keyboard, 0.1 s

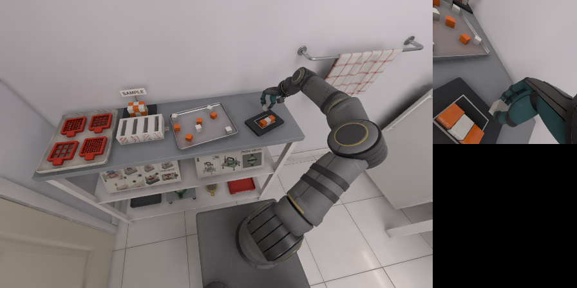R 231 527 606, 0 100 0, -55 0 83, 18, tips 12 23 104, 18 54 105, 4 54 105. Base. Camera 596, 0 81 59, 100 0 0

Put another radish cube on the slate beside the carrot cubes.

> f3 x14
